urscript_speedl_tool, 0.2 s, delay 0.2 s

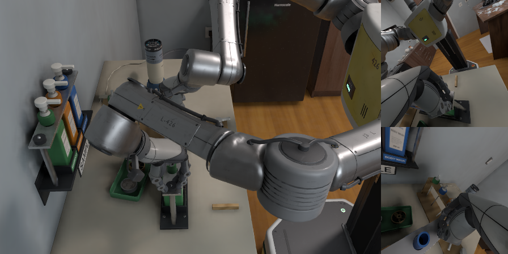R -60 681 828, 0 100 0, -55 0 84, 17, tips 16 34 134, 26 67 136, 7 68 135, -11 47 60. L -56 679 576, 0 100 0, -85 0 -53, 17, tips 16 -34 134, 26 -66 135, 7 -68 135, -11 -46 60. Base. Camera 1638, -1 66 75, 100 2 0

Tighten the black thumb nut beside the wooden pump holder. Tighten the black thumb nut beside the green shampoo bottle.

speedl(in_tool([-0.002, -0.001, -0.002, 0.00, 0.00, -0.13]), a=5) # right
rq_move(248) # right
set_thumb([0.000, -0.029, 0.008]) # right
set_index([0.005, 0.020, 0.008]) # right
set_middle([0.000, 0.012, 0.007]) # right
set_ring([0.000, 0.000, 0.000]) # right
speedl(in_tool([0.000, 0.000, 0.000, 0.01, 0.00, -0.15]), a=5) # left
rq_move(249) # left
set_thumb([0.002, 0.041, 0.012]) # left
set_index([0.004, -0.021, 0.008]) # left
set_middle([0.004, -0.032, 0.014]) # left
set_ring([0.000, 0.000, 0.000]) # left
set_base([0.000, 0.000, 0.00])
